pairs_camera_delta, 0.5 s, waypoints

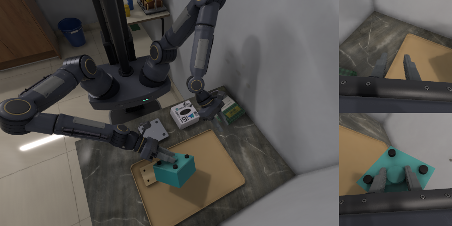R 9 178 673, 91 40 10, 1 21 -98, 36. L 232 57 733, 58 78 23, -68 62 -40, 32. Base. Camera 818, 5 -51 -86

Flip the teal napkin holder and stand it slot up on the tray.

R: position x=-21 y=+1 z=-17 rotation rx=-21.8 ry=-6.7 rz=-13.2 grip=-14 | L: position x=-42 y=+12 z=-13 rotation rx=-6.5 ry=+11.9 rz=+8.1 grip=+16 | base forward=+0 left=+0 turn_left=+0.0
